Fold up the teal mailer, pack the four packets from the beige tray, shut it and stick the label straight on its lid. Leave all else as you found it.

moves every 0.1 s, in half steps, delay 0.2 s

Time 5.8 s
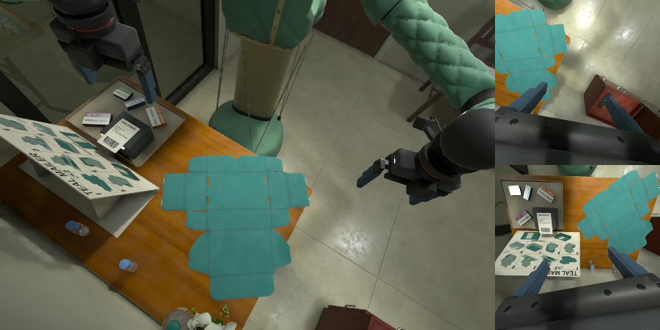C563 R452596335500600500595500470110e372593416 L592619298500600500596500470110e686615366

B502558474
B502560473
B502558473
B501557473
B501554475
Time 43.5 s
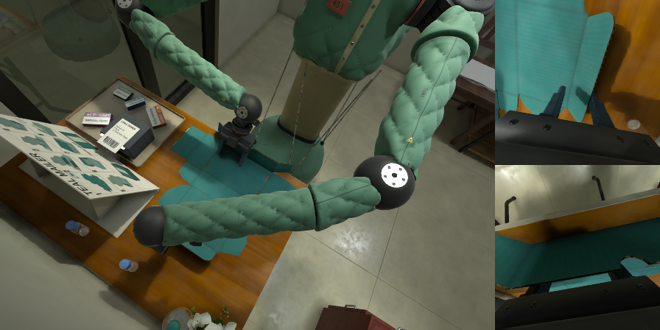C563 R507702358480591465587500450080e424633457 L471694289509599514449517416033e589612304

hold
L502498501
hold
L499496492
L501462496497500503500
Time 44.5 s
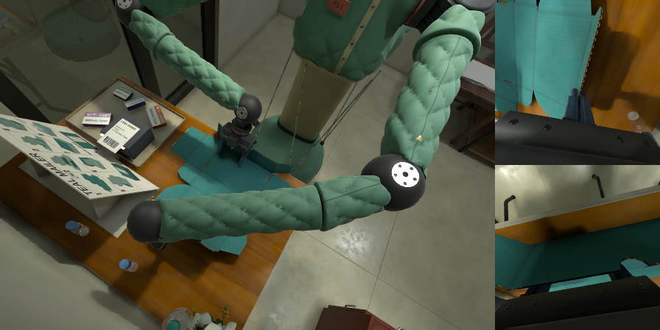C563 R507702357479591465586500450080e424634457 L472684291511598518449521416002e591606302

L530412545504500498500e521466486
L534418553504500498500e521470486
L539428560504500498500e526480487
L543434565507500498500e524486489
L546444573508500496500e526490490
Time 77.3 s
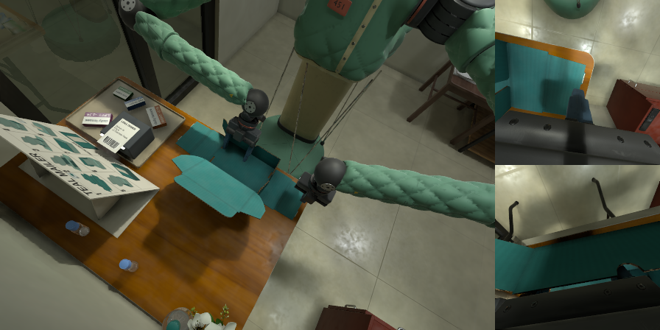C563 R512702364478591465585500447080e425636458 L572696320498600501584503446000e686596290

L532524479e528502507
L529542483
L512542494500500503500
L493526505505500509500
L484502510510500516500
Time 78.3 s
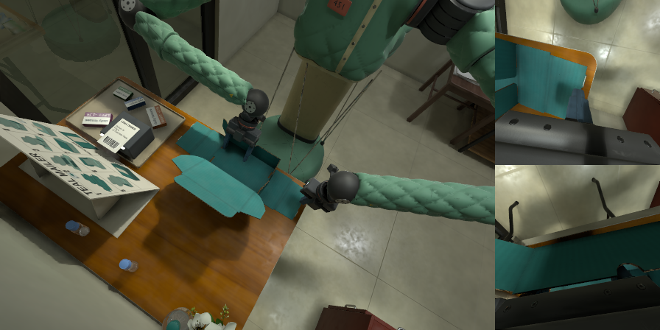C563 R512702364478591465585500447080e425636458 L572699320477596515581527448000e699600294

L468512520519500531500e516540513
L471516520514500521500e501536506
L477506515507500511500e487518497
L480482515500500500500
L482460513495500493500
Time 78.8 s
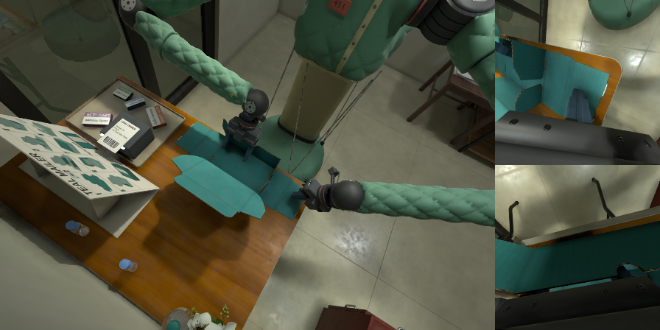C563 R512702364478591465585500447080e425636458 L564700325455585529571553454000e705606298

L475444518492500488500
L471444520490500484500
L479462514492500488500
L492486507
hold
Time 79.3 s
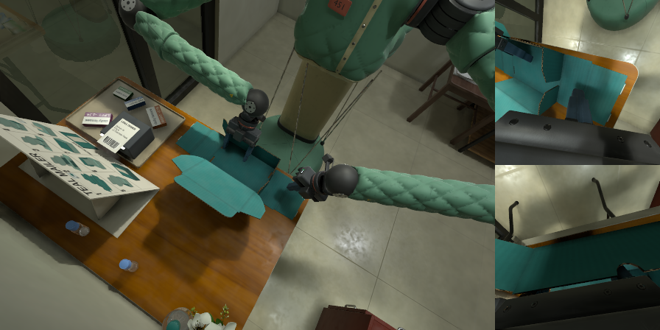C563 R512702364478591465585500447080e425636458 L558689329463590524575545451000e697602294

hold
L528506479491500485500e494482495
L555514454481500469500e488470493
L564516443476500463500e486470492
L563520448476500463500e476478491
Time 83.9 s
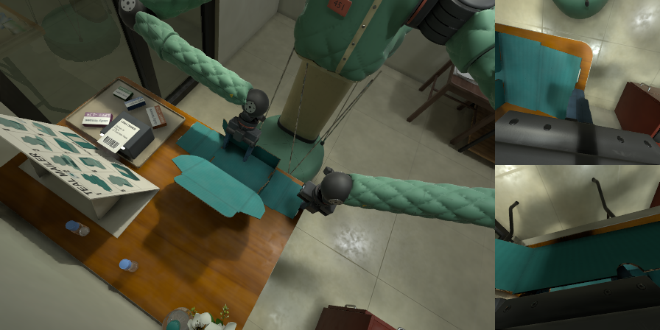C563 R512702364478591465585500447080e425636458 L573702316489599507583513446000e693598292

L480478515519500531500
L475482518519500528500
L468496523516500525500e508522506
L464510525515500523500e496526502
L466520524512500517500e484528497
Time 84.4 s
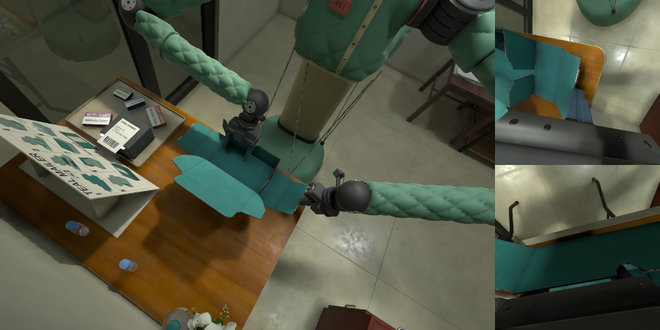C563 R512702364477591465585500447080e425636459 L570696318465591522577541451000e705600297

L470520522505500509500
L472502521500500500500
L471482523496500492500
L465464528491500485500
L459450531491502485500
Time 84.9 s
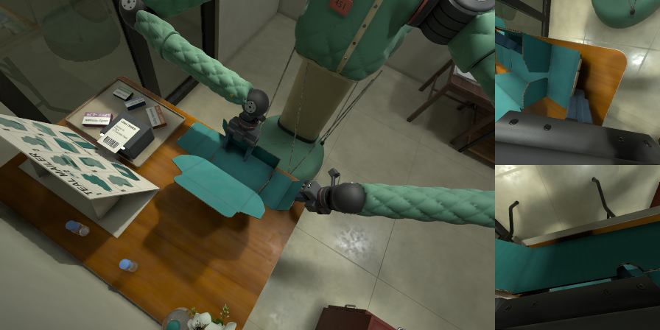C563 R512702364477591465585500447080e425636459 L562696322455585528572553454000e704604297

L475464521493502492500
L492484509497500497500
hold
hold
L499496504
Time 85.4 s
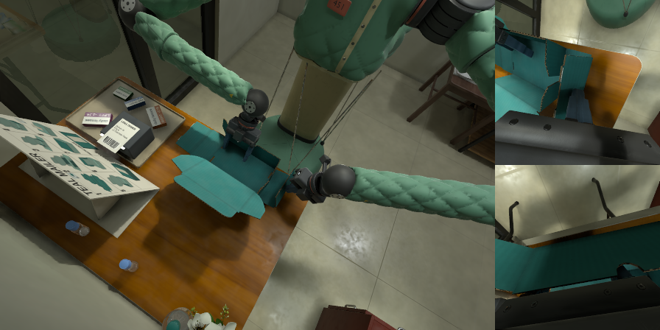C563 R512702364478591465585500447080e425636458 L557689326463590523576544451000e695600293

hold
L495490506498500499500
L486476514494500498500e472486490
L479466519488498498523e466482488
L480470515486496499500e468486489
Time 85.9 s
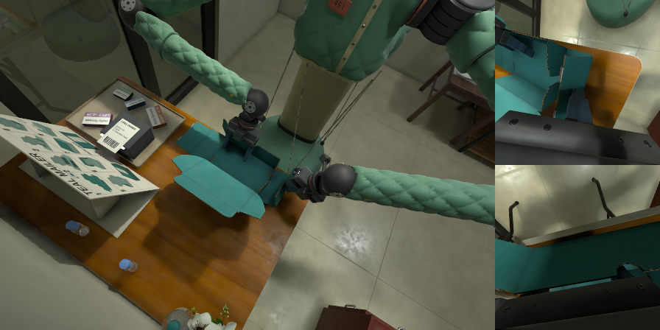C563 R512702364478591465585500447080e425636458 L556688327463590522576543451000e694599292

L479472514481496498540e462484487
L470466515474496500526
L461468520470496502530
L460488521471494505500
L468504518477496507500
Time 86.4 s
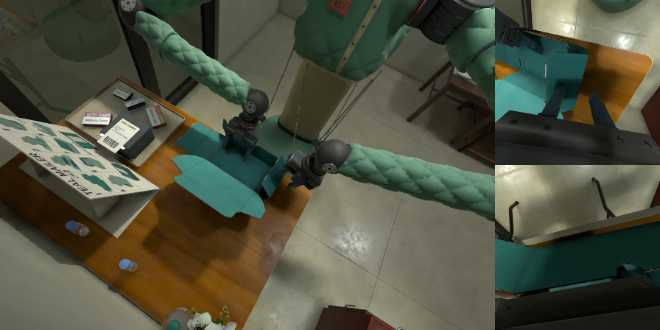C563 R512702364478591465585500447080e425636458 L549680330464593504578533447057e685594289

L482506509488498506500
hold
hold
hold
hold
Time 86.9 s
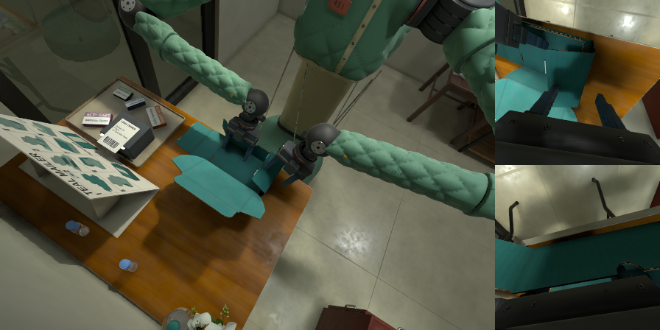C563 R512702364478591465585500447080e425636458 L544680333461591491579529445070e676597288

hold
L503500503
hold
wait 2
L488516508491500505500
L474534513482498506473e450536498
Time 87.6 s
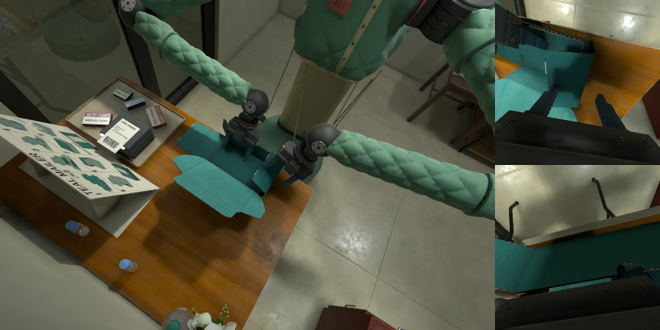C563 R512702364478591465585500447080e425636458 L544680333460591491579529445070e676597288

L467534515478496502500e428534496
L468524511476494498500
L479510506484496497500
hold
hold
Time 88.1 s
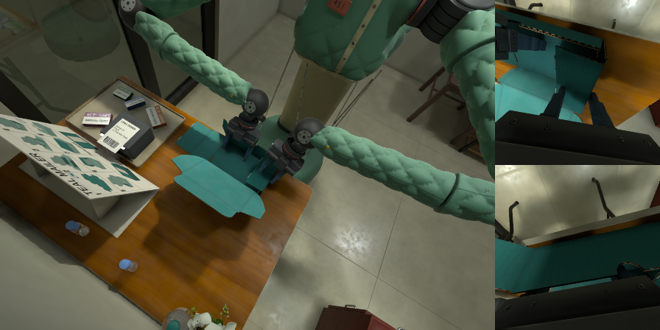C563 R512702364478591465585500447080e425636458 L537687336459588475580521443043e664604287

L503498500499500502497
hold
L500502500498500499500
L495514493485496493500
L488530486472492490500
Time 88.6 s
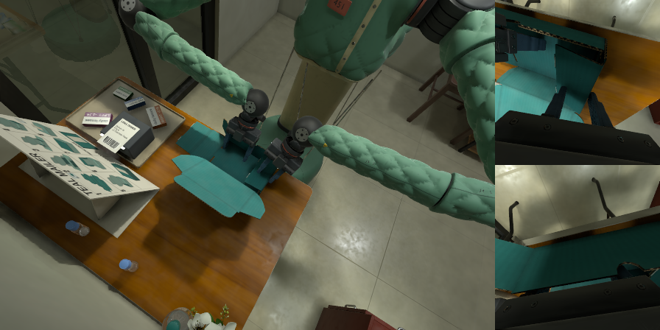C563 R512702364478591465585500447080e425636458 L537687336460588474580520443041e662604287

L484540479466492491500e423522503
L487538474467492494483e432520504
L500524472470494502500
L505518471476498511500
L507524475487500510500
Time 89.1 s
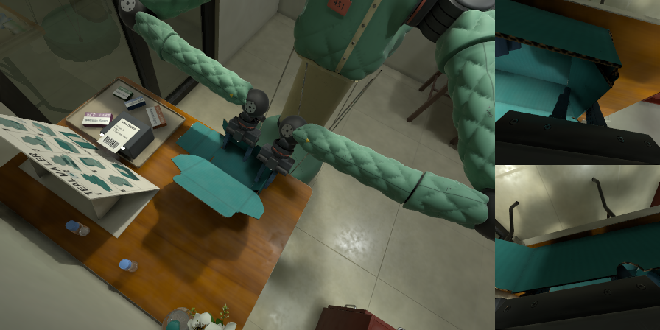C563 R512702364477591465584500446080e425636458 L535694331468581450584500446026e648608287

L507526485495500503494
L506526492
L506528492498498499500e496512502
hold
L506522492497498500489
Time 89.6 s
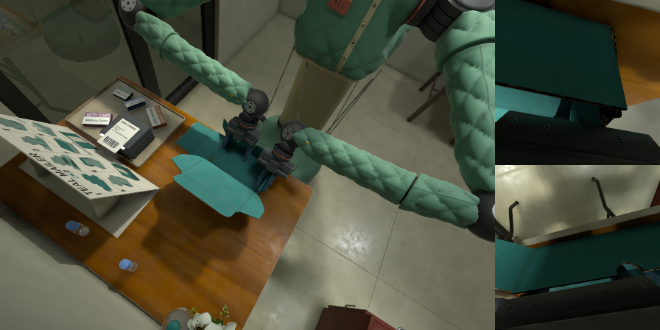C563 R512702364477591465584500446080e425636458 L535697329463575445584501445019e649612288

L508510491
L503498493
L503496493
hold
hold
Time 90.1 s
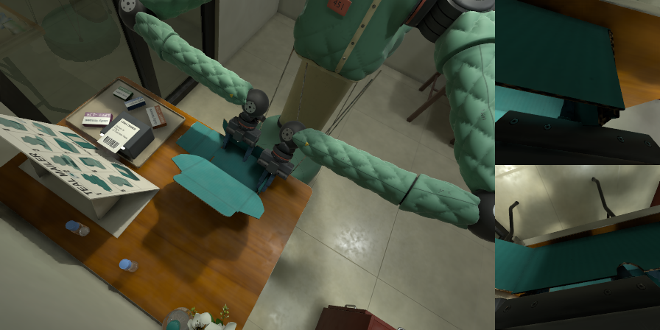C563 R512702364477591465584500446080e425637458 L535698328465576446584500446011e649612288

L502498494
L502506494
L502516494e495510503
L502526494
L502534494
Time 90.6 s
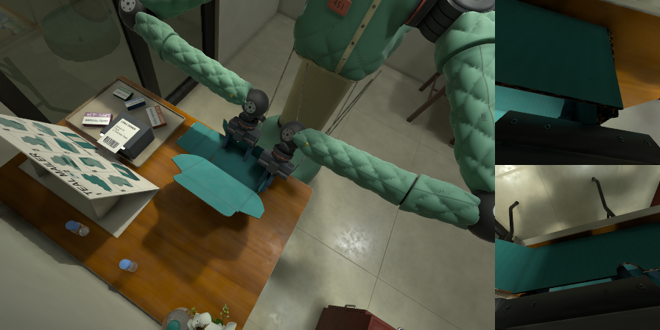C563 R512702364477591465584500446080e425637458 L535698328465577446584500446010e649612288

L502540494
L502544494
L501544493
L501544493
R501500498500500500500 L501500498500500500500
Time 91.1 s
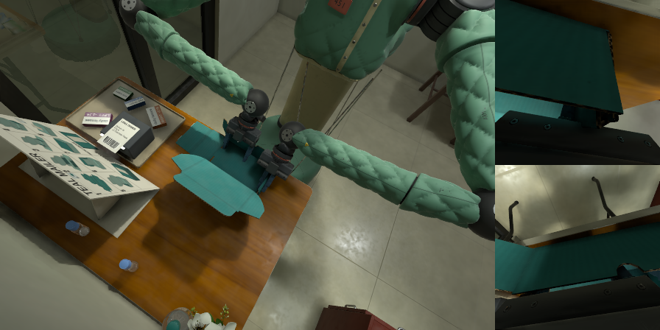C563 R512702364477591464584500446080e425636458 L536699328466577446584500446010e649612288

hold
hold
R503500503
hold
hold
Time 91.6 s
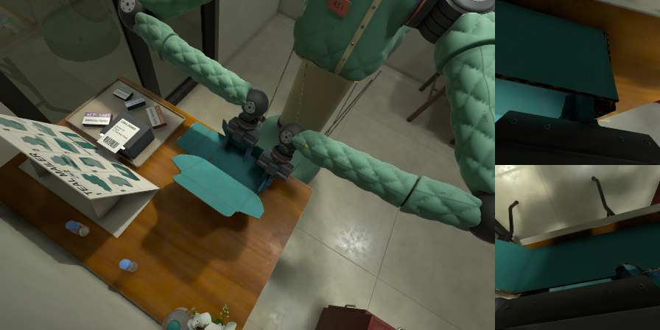C563 R511702363477591464584500446080e425637458 L536699328467580450584500446009e650612288

R505502504 L500510497489498507500e490510502
R507502508501498498500 L501526493483498512500
L500534490481498511500
L502540491
L502540494485498509500
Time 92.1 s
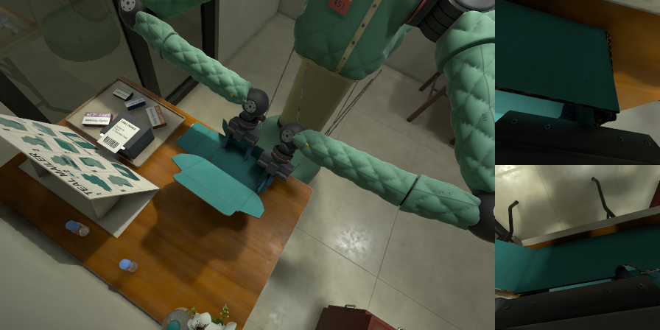C563 R512701364478591464585500447080e425636458 L535698328465577446584500446009e649612288

L503542493
L503544493
R501500498500500500500 L501500498500500500500
hold
hold
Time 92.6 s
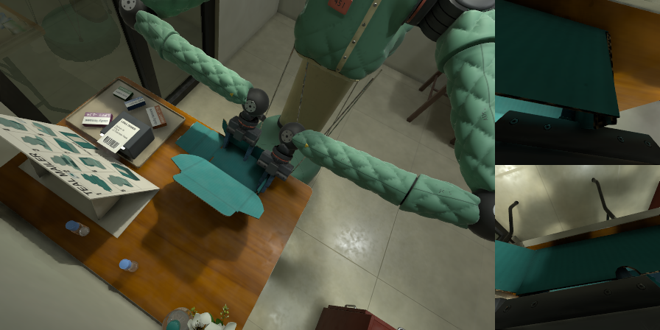C563 R512702364478591464585500447080e425636459 L535699328466578448584500446010e649612288

hold
hold
L502502501493498505507
hold
hold
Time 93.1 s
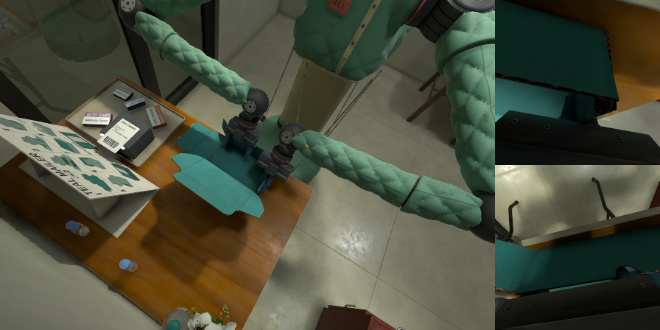C563 R512701364478591464585500447080e425636458 L535698328466579449584500445009e650612288

hold
L503502500493500505500e493502502
L501498498491500505500e493504502
L498496496489500507500
L498494496488500508500
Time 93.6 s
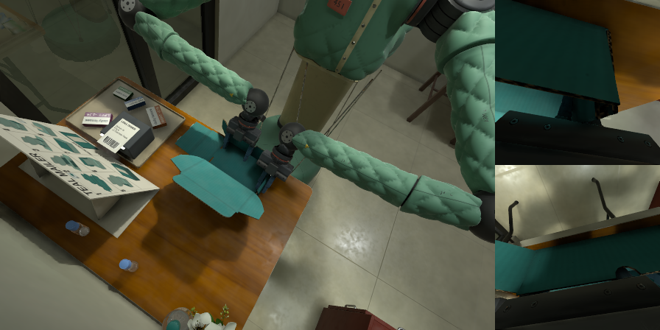C563 R512702364478591464585500447080e425636459 L535698328465578448584500445016e650612288

R502490501504500498500 L497494495488500508493
R501460498515502491500 L498498496491500505500
R502428494524504483460 L501500498
R513412500529504480460e489454466
R526416516528502481460e492458465
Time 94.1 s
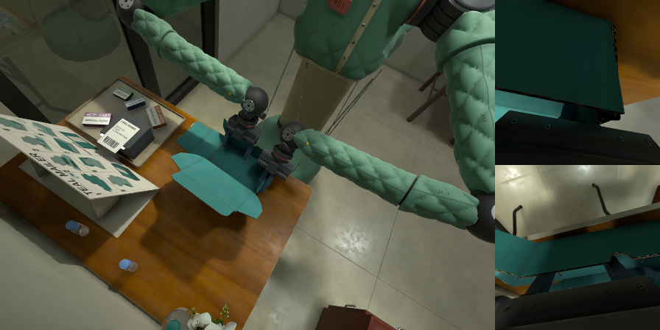C563 R512696364481594471584500446080e425634458 L534696327462573443583500445010e649613288

R544442541520502488460
R555476560511502493460
R547524556504500498460
R533552539
R510542510
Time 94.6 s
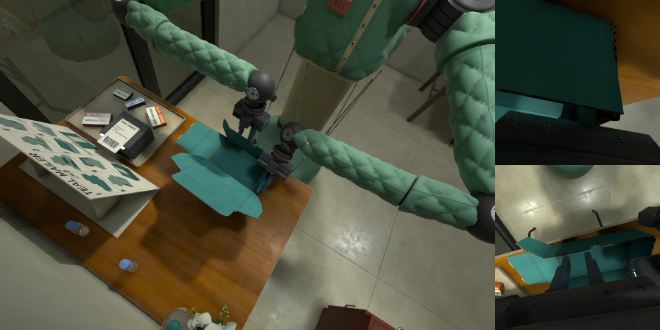C563 R521683372492599488583500444017e423628452 L534696327462572443583500445009e649613288

R494516488
R489502481
R490498484
R495498491
hold
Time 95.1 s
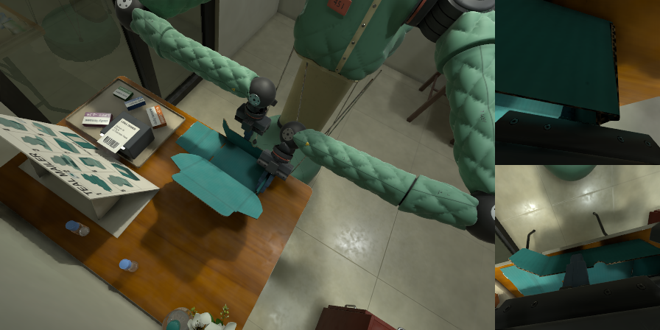C563 R521690373492599488583500445000e425633453 L534696327462572442583500445009e649613288

hold
L502504501
L502512501e494506501
Re498494496 L502524501
L501532498
L501536498496502502500
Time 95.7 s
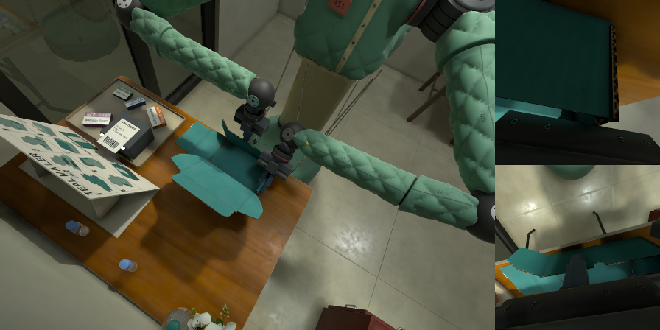C563 R521690372492599488583500445000e425633453 L534697327462572442584500445010e649612288

L501538498
L500540497
L500542497
L499542494
hold
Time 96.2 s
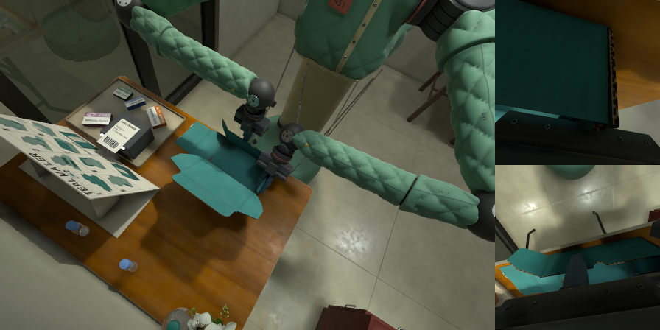C563 R521690372492599488583500445000e425632453 L534698327463575445583500444010e649612288

hold
hold
L498538493487500510500
hold
L498538493487500510506
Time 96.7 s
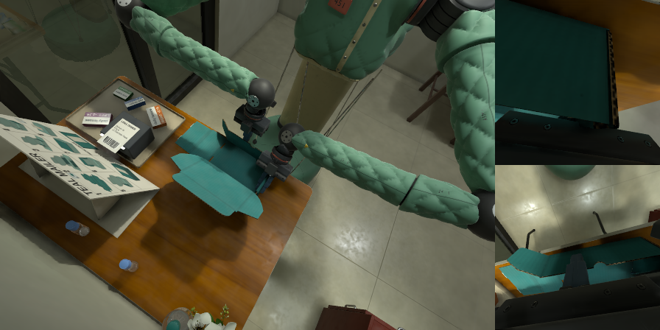C563 R521690372492599488583500445000e425632453 L534699327464576446583500444010e649612288

hold
hold
hold
hold
hold
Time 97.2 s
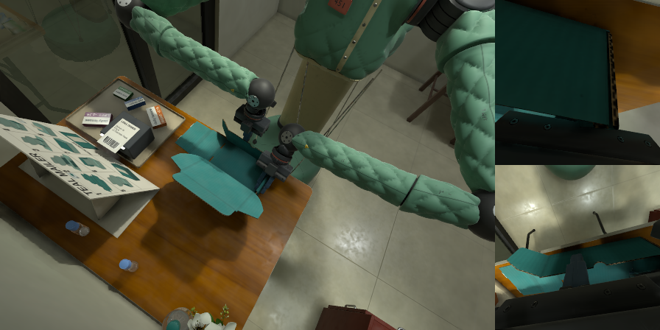C563 R521690372492599488583500445000e425632453 L534699328464577448583501444016e649613288

L499538492
hold
hold
hold
hold
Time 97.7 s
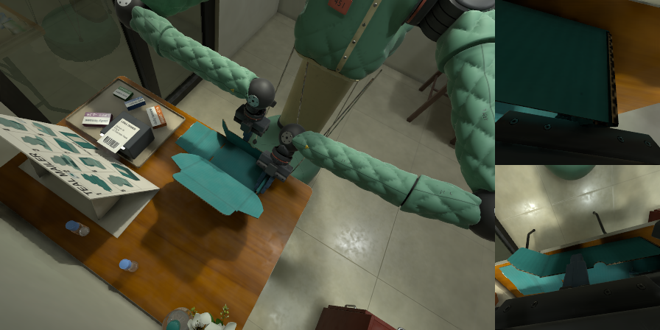C563 R521690372492599488583500445000e425632453 L534699328464578448583501444016e650612288

hold
hold
R499456514 L498528490
R490422522 L498516493e485524506
R462440505493498497500 L496506492e486518504
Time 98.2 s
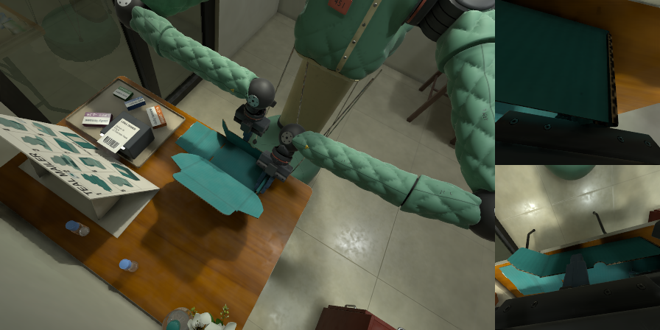C563 R521690372492599489583500445000e425632453 L534699328464578449583501444016e650612288

R434480483486496492500 L497498495482498509491e489516504
R417498472485496490500 L495500496
R414502469483496489500 L497502497
R416502471482494491500
R416502471482496491500e490472576 L502504494
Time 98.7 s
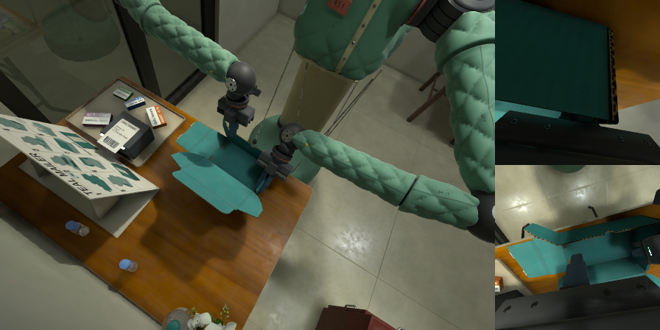C563 R506680370499598480584490447000e419623467 L534698327463575445583500444009e649612288

R415500468482496491500e493470563 L505506484492496507500
R423500468483496492500e496480553 L511506470492494507500
R454500481489498494500 L515506463493492505500
R478502490494498498500 L517504460493494505500
R467516474485498493500 L517504463492496507500e517500501
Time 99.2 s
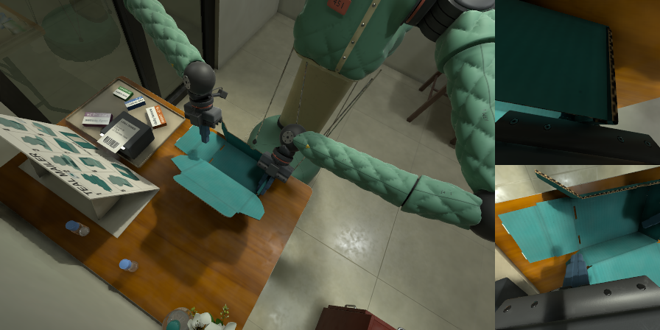C563 R484681362508593465585475453000e416615487 L535698324464574444584500446009e650612288

R439530451471498485500 L516504464491496505500
R422540440465498480500 L509504476492498504500
R426540433462498480500 L504506488
R433542423462500480500e508530491
R446538420465500482500e507534475
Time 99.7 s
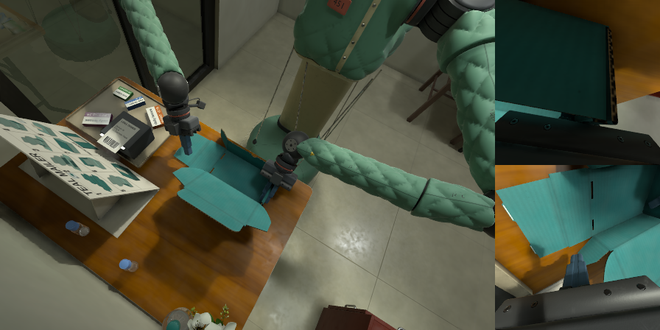C563 R470687351520583448582456462000e417617495 L538697318466574442586501450009e655610288

R470522448478500490500e505526478 L503504493
hold
hold
hold
R503500500
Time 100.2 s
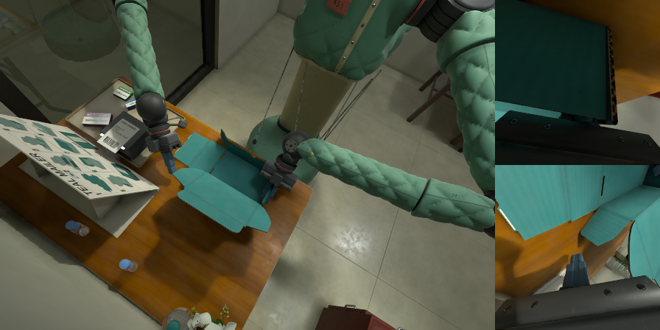C563 R461694338528568433576441473000e418622493 L538698318466574442586501450009e656610288

hold
hold
R503500497
hold
R503500500
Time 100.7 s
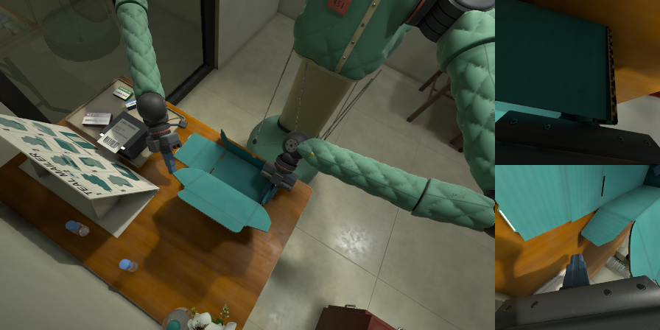C563 R461694338528568432576441472000e418622493 L538697318466574442586501450009e656610288

hold
hold
R516504467504492488500
R531510440509486479500
R547510445509488482500
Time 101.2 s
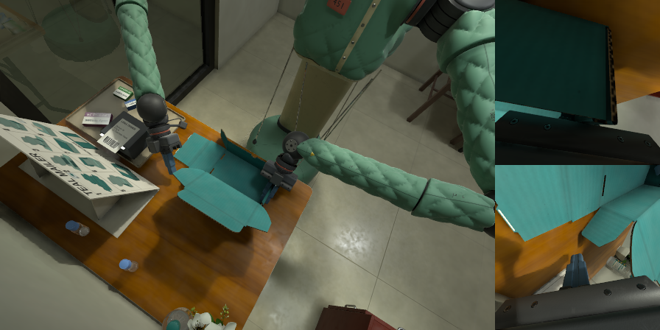C563 R461695337529568433576441473000e418622493 L538697318466574442586501450009e656610288

R549506483508494491500
R545500531500500500500
R537498569492504507500
R539498585492506514500
R549498576501506518500
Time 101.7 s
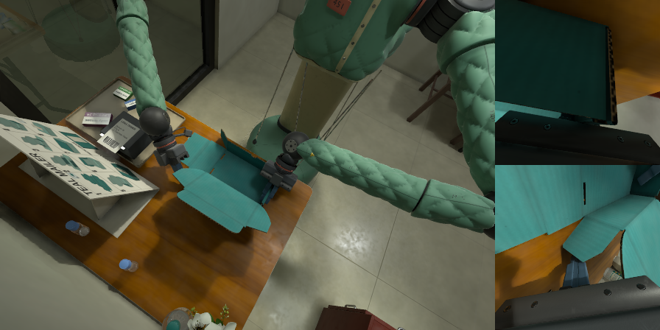C563 R471697333540568438571435474000e419627483 L538698318466574443586501449009e656610287

R567502554515506523500
R581506530527504524500
R585508500534504528500e505530404
R578508473536504529500e511532365
R571508447533506532500e522538336
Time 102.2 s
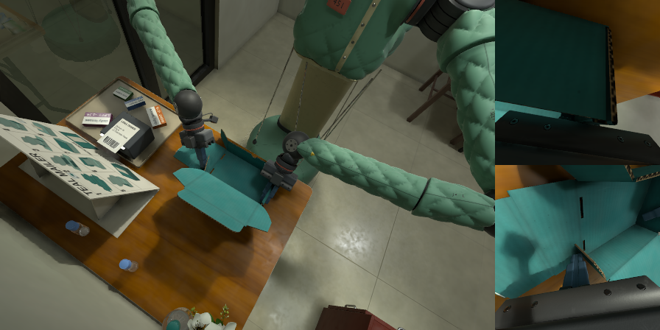C563 R487698348523580444581452465000e420627490 L538697318466574442586501450009e656610288

R557506436528506535500e532534333
R533500452516504525500
R513492487507502511500
R494468526506500502500
R490438551507500501500
